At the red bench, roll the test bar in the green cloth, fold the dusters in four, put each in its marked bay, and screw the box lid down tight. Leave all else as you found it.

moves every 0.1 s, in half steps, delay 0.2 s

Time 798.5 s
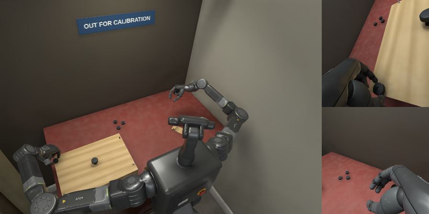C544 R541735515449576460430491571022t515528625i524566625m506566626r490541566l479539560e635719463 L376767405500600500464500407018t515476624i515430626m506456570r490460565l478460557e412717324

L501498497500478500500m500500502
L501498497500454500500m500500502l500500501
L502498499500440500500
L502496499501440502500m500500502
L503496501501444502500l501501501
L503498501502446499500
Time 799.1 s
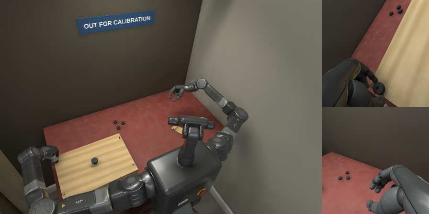C544 R541735515449576460430491571022t515528625i524566625m506566626r490541566l479539560e635719463 L376768405500600499495499400018t515476624i515430626m506456573r490460566l478460559e413715317

L503498501502446499500
L502498499500450500500
L502496499500454500500
L500498500500454500500
L501498502500456500500
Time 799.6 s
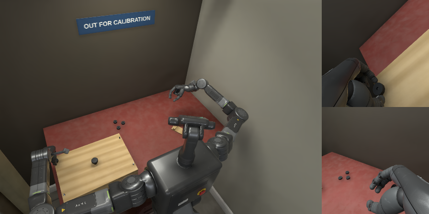C544 R541735515449576460430491571022t515528625i524566625m506566626r490541566l479539560e635719463 L377767405500600500541500409018t515476624i515430626m506456574r490460566l479461560e415712311

L503498501500472500500
hold
L500498500500498500500
hold
hold
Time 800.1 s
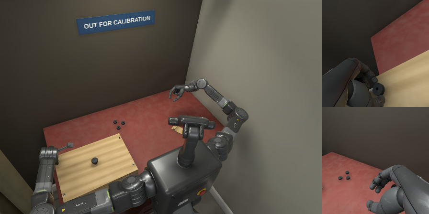C544 R541735515449576460430491571022t515528625i524566625m506566626r490541566l479539560e635719463 L377767405500600500562500422018t515476624i515430626m506456574r490460566l479461560e415712311

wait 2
Lt500496500i500507499
hold
Li500506500
Lt500501500i500502500
Lt500496499i501504499r500499499l500500499
Lt501491498i502509497m500500497r500500497l500500498
Lt501487497i502512496l500500497
Lm500500497r500500497l501500497
Lm500500497r500500497
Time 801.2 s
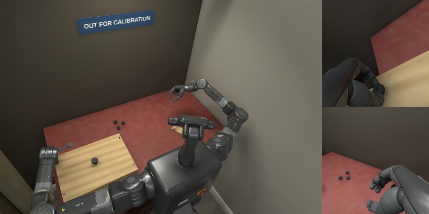C544 R541735515449576460430491571022t515528625i524566625m506566626r490541566l479539560e635719463 L376767405500600500562500422012t515473624i516436625m506456574r490460565l479461559e415712311

Lm500500497r500500497l501499497
Lm500500497r500500497
Lm500500497r500500497l500500498
Lm500500497r500500497l500500498
hold
